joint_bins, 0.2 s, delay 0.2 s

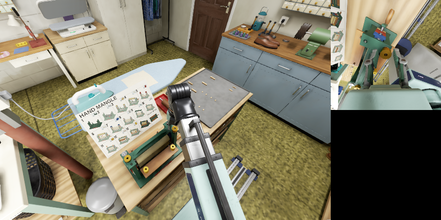R joints -65 107 42 42 0 -107 34, 268 471 217, 0 0 -100, 51 -86 0, 39. Torso joints 642. Base. Head 50 50. Camera 4 229 778, 41 49 -77, 77 -64 0

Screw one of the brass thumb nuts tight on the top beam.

128 128 128 128 128 128 36 104 128 128 128 128 128 128
